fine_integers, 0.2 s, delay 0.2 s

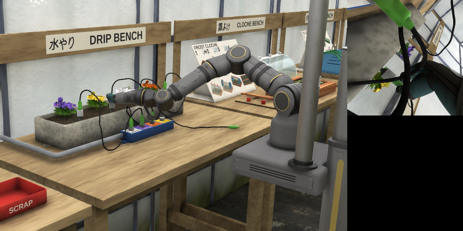R 678 224 148, 95 -31 -3, 31 95 7, 6, tips 14 30 104, 23 50 106, 9 48 106. Base. Camera -608 1555 580, 58 -77 -26, -80 -61 3
67793,22354,14822,3073,15766,-1915,615,1389,2996,10409,2261,4970,10572,859,4773,10565,0,0,0

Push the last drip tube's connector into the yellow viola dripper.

67837,22282,15011,3036,15814,-1986,0,1625,5496,9310,1761,3473,9947,459,3373,9865,4,-5,2
